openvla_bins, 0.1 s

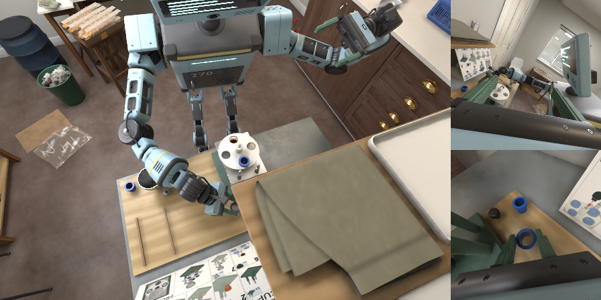R 36 218 829, 70 45 56, -19 87 -45, 40. L 306 -306 639, -88 44 -15, -46 -88 11, 110. Base. Camera 900, 0 -46 -89

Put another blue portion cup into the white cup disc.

118 121 118 128 129 131 78 128 128 128 128 128 128 255 128 128 128
